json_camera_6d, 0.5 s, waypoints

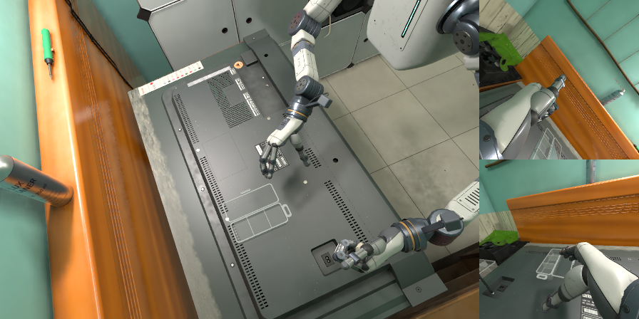R 133 25 786, 20 94 27, -94 27 -22, 96, tips 15 -12 123, 21 106 124, 4 106 125, -13 107 122, -28 104 102. L 181 156 580, -90 -32 30, 41 -86 30, 0, tips 66 -94 80, 22 -44 71, 5 -44 71, -11 -41 69, -29 -44 71. Camera 917, -15 -41 -90
{"right": {"position": [0.133, 0.025, 0.786], "rotation": [0.283, 0.211, -0.936, -0.938, 0.266, -0.223], "gripper": 0.096, "thumb": [0.015, -0.012, 0.123], "index": [0.021, 0.106, 0.124], "middle": [0.004, 0.106, 0.125], "ring": [-0.013, 0.107, 0.122], "little": [-0.028, 0.104, 0.102]}, "left": {"position": [0.181, 0.156, 0.580], "rotation": [-0.161, -0.396, -0.904, 0.412, -0.860, 0.303], "gripper": 0.000, "thumb": [0.066, -0.094, 0.080], "index": [0.022, -0.044, 0.071], "middle": [0.005, -0.044, 0.071], "ring": [-0.011, -0.041, 0.069], "little": [-0.029, -0.044, 0.071]}}

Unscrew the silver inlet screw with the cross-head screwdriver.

{"right": {"position": [0.133, 0.025, 0.786], "rotation": [0.283, 0.212, -0.936, -0.938, 0.266, -0.223], "gripper": 0.096, "thumb": [0.015, -0.012, 0.123], "index": [0.021, 0.106, 0.124], "middle": [0.004, 0.106, 0.125], "ring": [-0.013, 0.107, 0.122], "little": [-0.028, 0.104, 0.102]}, "left": {"position": [0.188, 0.146, 0.587], "rotation": [-0.160, -0.393, -0.905, 0.611, -0.760, 0.222], "gripper": 0.000, "thumb": [0.063, -0.097, 0.079], "index": [0.022, -0.045, 0.068], "middle": [0.005, -0.044, 0.067], "ring": [-0.012, -0.041, 0.066], "little": [-0.029, -0.044, 0.070]}}
